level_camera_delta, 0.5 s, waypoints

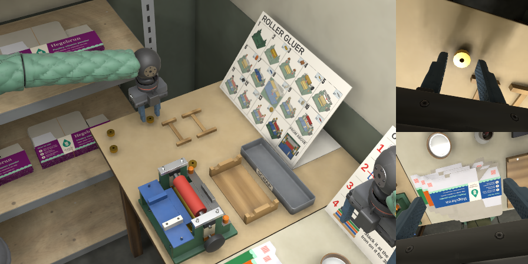R 335 800 476, 0 100 0, 49 0 -87, 110. L -140 1070 1087, 0 100 0, 85 0 53, 40. Base. Camera 1103, 1 73 69, 100 -1 0

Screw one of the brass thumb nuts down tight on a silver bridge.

R500500500 L500517500500498500500 B500500500
